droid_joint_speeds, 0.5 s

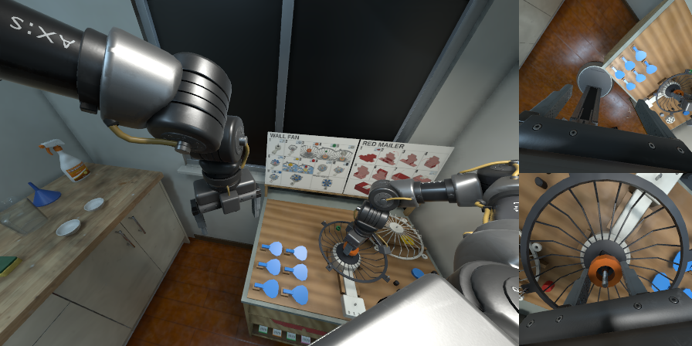R joints 85 78 -123 115 -56 -16 -70, 319 -502 974, 0 0 -100, -22 98 0, 51. L joints 139 -10 -113 107 -44 37 -148, 382 -61 1302, 0 0 -100, 0 -100 0, 110. Torso joints 932. Base. Head -22 39. Camera 130 -32 1639, 72 -29 -63, -37 -93 0

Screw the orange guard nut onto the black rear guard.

[-0.19, -0.05, 0.04, -0.09, 0.16, -0.05, 0.16, 0.63, 0.00, 0.00, 0.00, 0.00, 0.00, 0.00, 0.00, 0.00, 0.000, 0.000, 0.000, 0.000, 0.00, 0.00]
